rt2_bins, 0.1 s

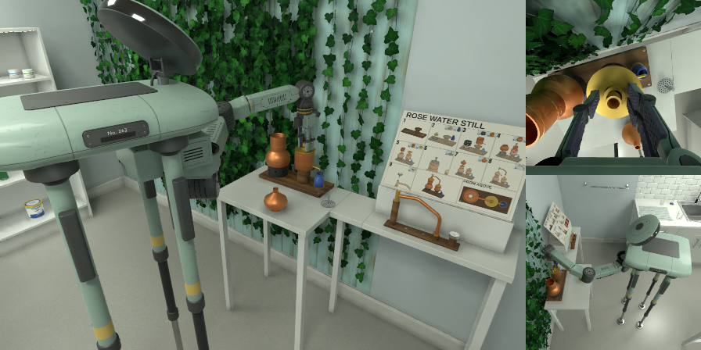R 813 163 201, 6 0 -100, -1 -100 0, 45. Base. Camera -147 -845 724, 53 73 -44, 81 -59 -2

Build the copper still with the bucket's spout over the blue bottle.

0 127 127 135 128 128 128 159 128 128 128
